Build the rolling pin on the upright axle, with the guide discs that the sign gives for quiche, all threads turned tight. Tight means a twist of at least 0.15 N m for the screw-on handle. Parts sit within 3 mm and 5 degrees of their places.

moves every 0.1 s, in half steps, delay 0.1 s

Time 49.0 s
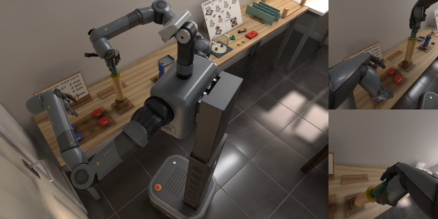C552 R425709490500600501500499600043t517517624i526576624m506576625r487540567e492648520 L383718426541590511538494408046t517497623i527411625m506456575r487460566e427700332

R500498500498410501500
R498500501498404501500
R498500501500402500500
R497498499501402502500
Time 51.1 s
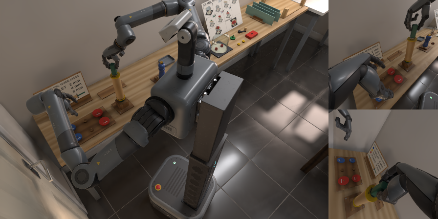C552 R425709490500600500402500521021t516525624i525562625m506563624r487540565e522648535 L384718426541591511538494408046t517497623i527411625m506456575r487460566e427700332

R500500500500598500500r500500497
R500500500500606500500r500500497
R503500501500608500500r500500497e411488452
R503500501499608498500
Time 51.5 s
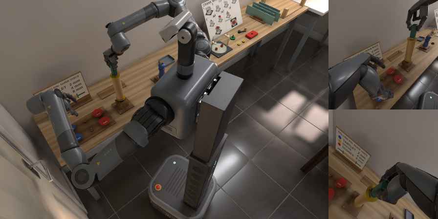C552 R425709490500600500430500572020t516526624i525562624m506563624r487540561e507645529 L384718426541591511538494408046t517497623i527411625m506456575r487460566e427700332

R503502498501606497500r500501497e423486440
R505502497501606497500e435464429
R503502498501608497500e446456425
R502502496499608498500r500501499e454462427
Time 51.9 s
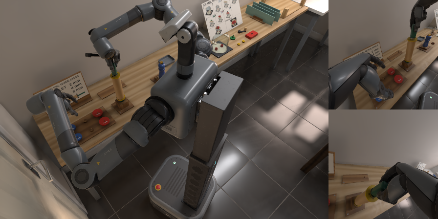C552 R426709490500600500514500599020t516526624i525562624m506563624r487541558e491640516 L384718426541591511538494408046t517497623i527411625m506456575r487460566e427700332

R502502496499606498500e464472436
R502500499500606500500e471490452
R500500500500604500500
R500500500498606501500e487534510
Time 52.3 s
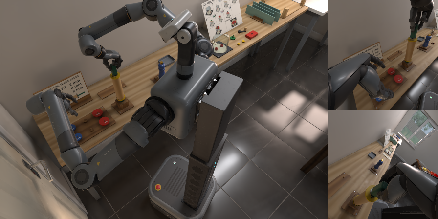C552 R426709490501600501582499557020t516526624i525562624m506563624r487542557e483634502 L384718426541591511538494408046t517497623i527411625m506456575r487460566e427700332

R500500500498606501500
R502500499498606501500
R501500497498606501500
R501500497500606500500e535506547
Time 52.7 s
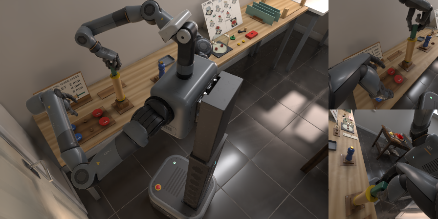C552 R426709489500600500598500480020t516526624i525562624m506563624r487542557e482641507 L384718426541591511538494408046t517497623i527411625m506456575r487460566e427700332

R499500498499606498500
R499500498498606501500
R500500500499606503500
R500500500498606501500
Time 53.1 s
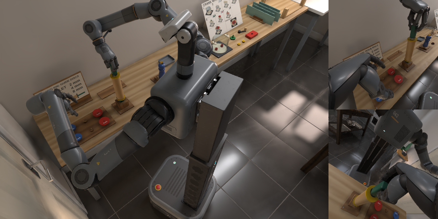C552 R426709489501600501553500416020t516526624i525562624m506563624r487542557e492642518 L384718426541590511538494408046t517497623i527411625m506456575r487460566e427700332

R500500500498602501500
R499498498499588503500
R499498498499568503500t504521494i499491497m500490496r500501500
R499498498498538501500t501507499i500497499m500497499r500501500
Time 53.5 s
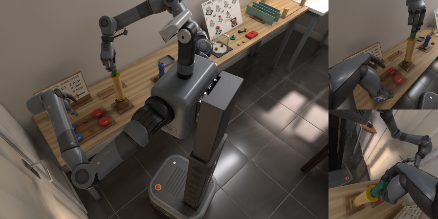C552 R425709489501600500481500402020t516526624i525562624m506563625r487542557e508638527 L384718426541591511538494408046t517497623i527411625m506456575r487460566e427700332

R499498498500508500500t500499500i500501500m500501500r500499500
R499500498501474502500i500501500m500501500r500499500
R502500499501446502500t500499500i500502500m500502500
R502500499500422500500t500498500i500502500m500503500
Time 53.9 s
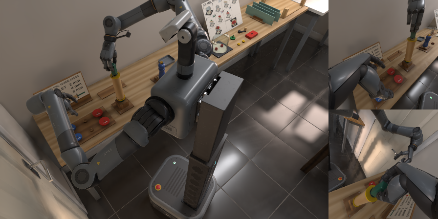C552 R425709489500600500473500404024t516523624i525564624m506564625r487542557e511637527 L384718426541591511538494408046t517497623i527411625m506456575r487460566e427700332

R502502499500406500500t500495500i501506500m500507500r500500502
R502502499500400500500t500491499i501511500m500511500r500499505e423518456
R503500501502396499500t500492499i501511500r500499505
R504500500502396499500t501497500i501506500r500499506
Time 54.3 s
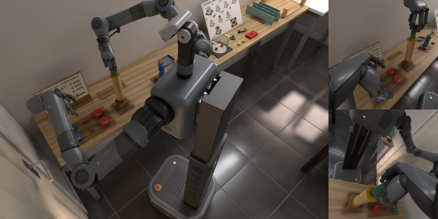C552 R426709489500600499537499407037t516518624i526571625m506571625r487541559e496642521 L384718426541591511538494408046t517497623i527411625m506456575r487460566e427700332

R504500500503398501500t501502500i500501500r500499505
R503500501503398501500i500499500
R501500502502396499500r500500502e464486449
R501500502502398499500
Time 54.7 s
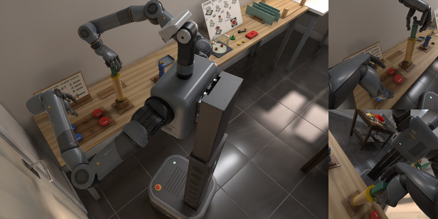C552 R426709489500600499592500461044t517516623i526577625m506576625r487540566e484644511 L384718426541591511538494408046t517497623i527411625m506456575r487460566e427700332

R501500502503398501500
R501500502503396501500
R499498503501398502500e513454483
R499498503501398502500
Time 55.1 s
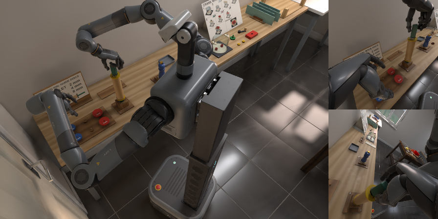C552 R426709489500600500593500537043t517517623i526577625m506576625r487540566e482638504 L384718426541590511538494408046t517497623i527411625m506456575r487460566e427700332

R499498503503398501500
R499498503503398501500
R498498501500400500500
R498498501500398500500e553468530
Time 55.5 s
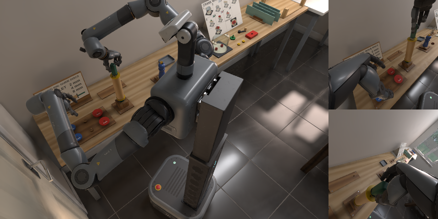C552 R426709490500600500540500592043t517517623i526577625m506576625r487540566e488629504 L384718426541590511538494408046t517497623i527411625m506456575r487460566e427700332

R498500501500398500500
R498500501500398500500
R497500499501400502500e572496551
R499500498501400502500
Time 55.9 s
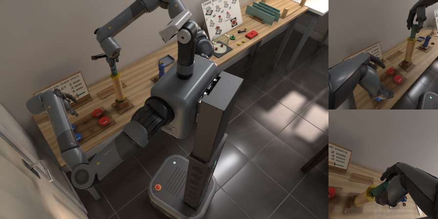C552 R425709490500600500463500593043t517517623i526577625m506576625r487540566e501624513 L384718426541590511538494408046t517497623i527411625m506456575r487460566e427700332

R500498500500402500500t500502500i500497500m500497500
R500498500500416500500t500505500i500495500m500495500
R499500503500436500500i500495500m500495500e547520531
R498502501498466501500t500504500i500495500m500495500
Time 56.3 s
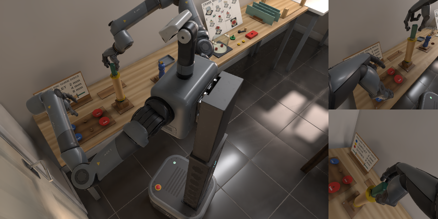C552 R425709489500600501411499546039t517519623i526574625m506574625r487540566e516627524 L384718426541591511538494408046t517497623i527411625m506456575r487460566e427700332

R497500499497490499500t500503500i500495500m500495500
R499500498t500503500i500495500m500495500
Rt500503500i500495500m500494500
Rt500504500i500495500m500494500
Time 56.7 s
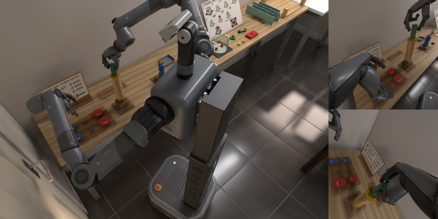C552 R424709489500600500405500531028t517523623i525568625m506567625r487540566e519629526 L384718426541590511538494408046t517497623i527411625m506456575r487460566e427700332

Rt500501500i500495500m500494500
Rt500499500i499495500m500500499
Ri499494500
Rt500508499i500498499m500495498
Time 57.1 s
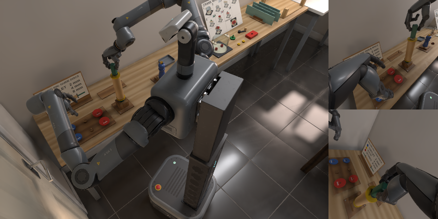C552 R425709490500600500405500531024t517522624i525562625m506563625r487540566e519629526 L384718426541591511538494408046t517497623i527411625m506456575r487460566e427700332

Rt501518496i500494497m500490497r500500498
Rt502527492i499490495m500487495r500500497
R501500502500504500500t503528491i499488495m500487494r500500497
R501500502500526500500m500486495r500500497
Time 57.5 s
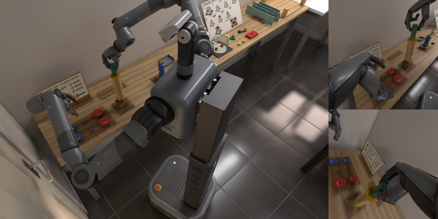C552 R425709489500600500405500531021t516524623i525561624m506562624r487540565e519629526 L384718426541591511538494408046t517497623i527411625m506456575r487460566e427700332

R502500499500552500500i499488496r500500497
R502500499500576500500t503526492r500500497
R500502500500594500500m500486494r500500497e427476447
R500502500500600500500
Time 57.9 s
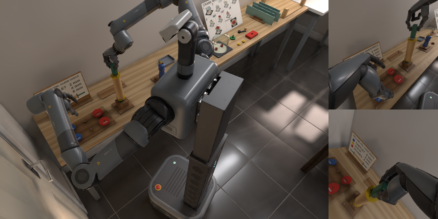C552 R425709490500600500422500563020t516525623i525561624m506562625r487540561e513626521 L384718426541591511538494408046t517497623i527411625m506456575r487460566e427700332

R502502499499604498500r500501498
R504502500499604498500
R504502500499604498500e433516451
R503502498499602498500r500501499
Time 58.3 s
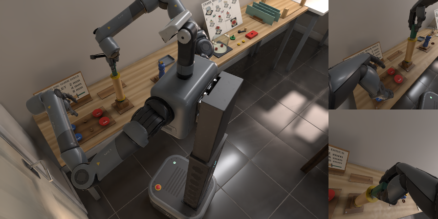C552 R425709490500600500488500599020t516525623i525561624m506562625r487541558e496625510 L384718426541591511538494408046t517497623i527411625m506456575r487460566e427700332

R502502496499602498500
R503502498499602498500
R502502499500602500500
R502502499500602500500
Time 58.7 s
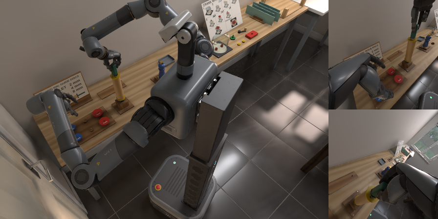C552 R426709490500600500562500579020t516525623i525561624m506562625r487542557e485631503 L384718426541591511538494408046t517497623i527411625m506456575r487460566e427700332

R502502499497602499500e483538507
R501502497497602499500
R501502497498602501500
R500502500500602500500
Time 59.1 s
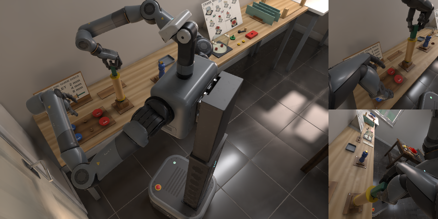C552 R426709489501600500599499513020t516525623i525561624m506562625r487542557e481640504 L384718426541591511538494408046t517497623i527411625m506456575r487460566e427700332

R500502500500602500500
R497502499498602501500
R497502499498604501500e552496551
R497502499498602501500
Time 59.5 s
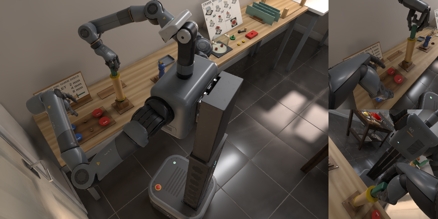C552 R426709489501600500580500440020t516525623i525561624m506562625r487542557e486645513 L384718426541591511538494408046t517497623i527411625m506456575r487460566e427700332

R499500498498602501500
R498500501498604501500
R498500501499600503500
R498500501499584503500e569472525
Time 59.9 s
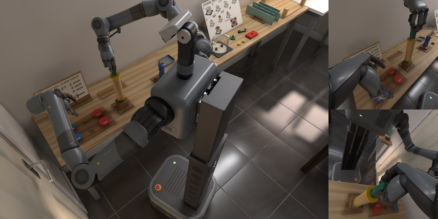C552 R425709488501600500514500401020t516525623i525561624m506562625r487542557e501642524 L384718426541590511538494408046t517497623i527411625m506456575r487460566e427700332

R498500501498564501500t503520494i499491497m500489495r500501499
R498500501500536500500t501507499i500497499m500496499r500500499
R500500500501508502500t500499500i500501500m500501500r500499500
R499500498501476502500i500501500r500499501
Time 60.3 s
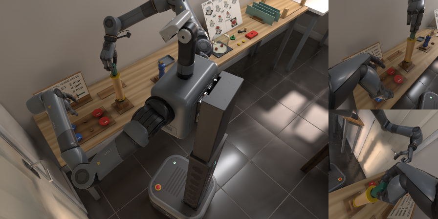C552 R425709489501600500466500406021t517524624i525561624m506562625r486543556e512637528 L384718426541591511538494408046t517497623i527411625m506456575r487460566e427700332

R500502500500446500500t500499500i500502500m500502500r500500501
R501502502500422500500t500498500i500502500m500503500
R502500499500404500500t500495500i501507500m500507500r500500501
R502500499500396500500t500491500i501513500m500512500r500499505
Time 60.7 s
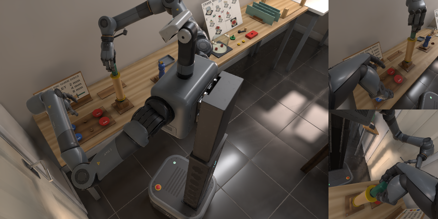C552 R425709489500600500501500400027t517521624i525565625m506564625r487542557e504640526 L384718426541591511538494408046t517497623i527411625m506456575r487460566e427700332

R502500499502396499500t500492499i501513499r500498506e424514447
R504500500503396501500t500497500i501506500r500499506
R504500500503396501500t500503500r500500504
R503500501502394499500i500498500r500500503
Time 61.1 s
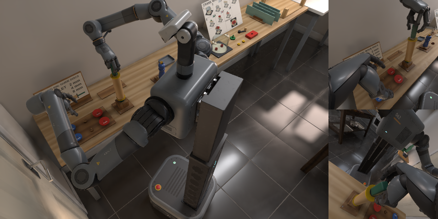C552 R426709489500600499572500430048t517513623i526578624m506576625r487540563e489644516 L384718426541591511538494408046t517497623i527411625m506456575r487460566e427700332

R501500502502396499500e467482450
R501498502503396501500i500499500
R501498502503396501500
R502500503503396501500
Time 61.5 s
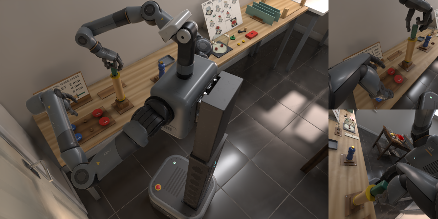C552 R426709489500600499600500502043t517517624i526577624m506576625r487540566e481641506 L384718426541591511538494408046t517497623i527411625m506456575r487460566e427700332

R500500504501396502500
R498498504501396502500e525452495
R497498502501396502500
R498498501503396501500
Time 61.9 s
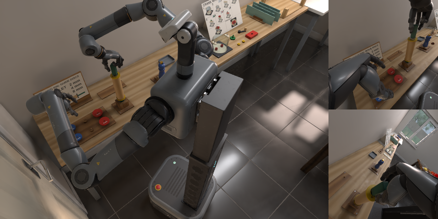C552 R426710490500600500568500573043t517517624i526576625m506576625r487540566e484633503 L384718426541590511538494408046t517497623i527411625m506456575r487460566e427700332

R498498501503398501500
R498498501500396500500
R498500501500396500500e564478540
R498498501500398500500
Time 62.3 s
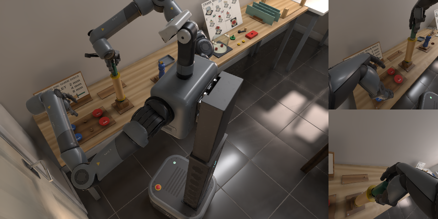C552 R425709490500600500495500600043t517517624i526576625m506576625r487540566e495626509 L384718426541590511538494408046t517497623i527411625m506456575r487460566e427700332

R499498498500398500500
R499500498500396500500
R500502500500400500500t500503500i500497500m500497500e575522552
R500500500498416501500t500505500i500495500m500494500
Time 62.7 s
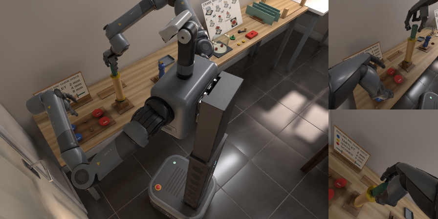C552 R425709490500600501425500567043t517517624i526576625m506576625r487540566e511626520 L384718426541590511538494408046t517497623i527411625m506456575r487460566e427700332

R498500501498436501500
R498500501498464501500t500504500i500495500m500494500
Rt500504500i500495500m500494500
Rt500504500i500495500m500494500
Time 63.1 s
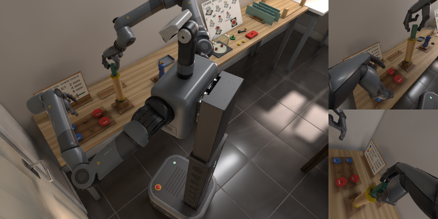C552 R425709489500600500403499523033t517521624i526571625m506570625r487540566e521631527 L384718426541591511538494408046t517497623i527411625m506456575r487460566e427700332

Rt500504500i500495500m500494500
Rt500505500i500495500m500494500
Rt500499500i500495500m500499499
Ri500495500
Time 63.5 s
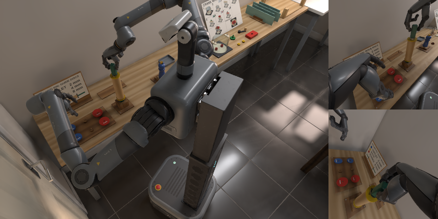C552 R425709489500600500403500523024t517524624i525565625m506564626r487540566e521631527 L384718426541591511538494408046t517497623i527411625m506456575r487460566e427700332

Rt500507499i500498500m500496499
Rt501519496i500495498m500491497r500500498
R500500500500504500500t502527492i499491496m500488495r500500497
R501500502500526500500t503529491i499488496m500486494r500500497
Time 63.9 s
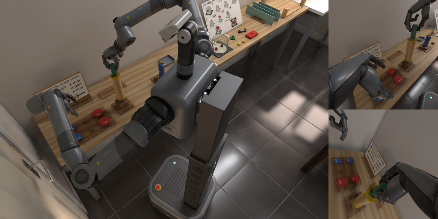C552 R425709489500600500403500523022t517524624i525562625m506563625r487540566e521631527 L384718426541591511538494408046t517497623i527411625m506456575r487460566e427700332

R501500502500552500500i499488496r500500497
R500500500500578500500t503527491r500500497e443466456
R502500499501596497500r500500497
R502502499501604497500
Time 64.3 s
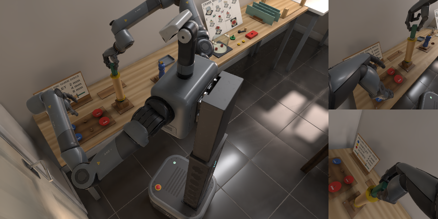C552 R425709490499600499417500556020t516526624i525562625m506563625r487540562e514626522 L384718426541591511538494408046t517497623i527411625m506456575r487460566e427700332

R502502499500606500500r500501497
R503502501500604500500e425502444
R504502500499604498500
R504502500499604498500t504527491m500485494r500501498
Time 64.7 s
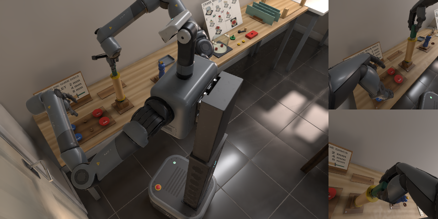C552 R425709490499600500482500598020t516526624i525562625m506563625r487541558e498624511 L384718426541591511538494408046t517497623i527411625m506456575r487460566e427700332

R503502498499604498500
R503502498499604498500
R502502499499602498500
R502502499497604499500e471540493
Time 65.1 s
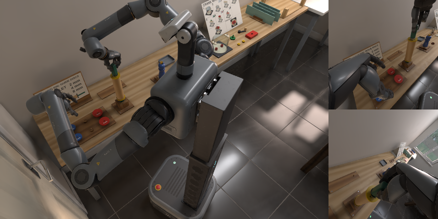C552 R426709490500600500550500587020t517526624i525562625m506563625r487542557e486631504 L384718426541591511538494408046t517497623i527411625m506456575r487460566e427700332

R502502499498604501500
R501502497500604500500
R501502497497604499500
R499502498498602501500
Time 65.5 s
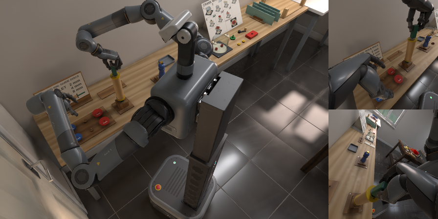C552 R426709489500600501599500516020t517526624i525562625m506562625r487542556e481640504 L384718426541591511538494408046t517497623i527411625m506456575r487460566e427700332

R500502500498604501500
R500502500498604501500e538504547
R498502501500604500500
R497500499500604500500
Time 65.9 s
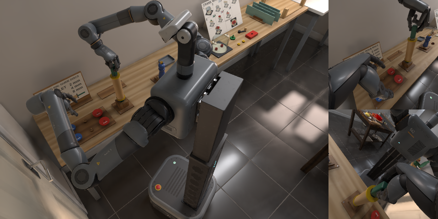C552 R426709489500600500581500442020t517526624i525562625m506562625r487542556e486644513 L384718426541591511538494408046t517497623i527411625m506456575r487460566e427700332

R497500499498604501500
R498500501498604501500
R498500501499600503500
R500500500499588503500e573472528
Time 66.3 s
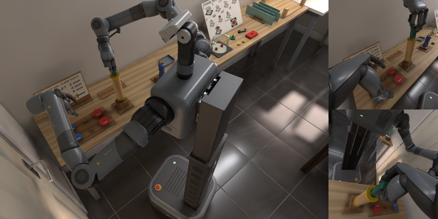C552 R425710489501600500516500401020t517526624i525562625m506562625r487542556e501642524 L384718426541590511538494408046t517497623i527411625m506456575r487460566e427700332

R500500500499568503500t502521494i499491497m500489495r500501500
R499500498501536502500t501507498i500497499m500496498r500501500
R499500498500506500500t500499500i500501500m500501500r500499500
R498500501500476500500t500499500i500501500m500501500r500499500
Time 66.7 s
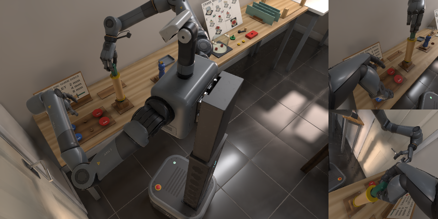C552 R425710489500600500466500406021t517525624i525563625m506563625r486543556e512638528 L384718426541591511538494408046t517497623i527411625m506456575r487460566e427700332

R501500502500448500500t500499500i500502500m500502500
R502500499501422502500t500499500i500502500m500502500
R502502499501404502500t500496500i501506500m500507500r500500502
R502502499500398500500t500491499i501512499m500512499r500499505
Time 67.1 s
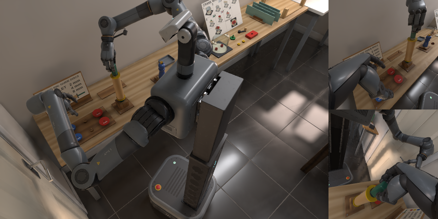C552 R425710489500600500501500400027t517522624i525566625m506565625r487542556e505641526 L384718426541591511538494408046t517497623i527411625m506456575r487460566e427700332

R502500499502398499500t500491499i501512499m500510500r500498506e425514448
R503500501502396499500t500497500i501506500r500499506
R503500501502396499500t500502500i500500501r500500505
R503500501503396501500i500498500
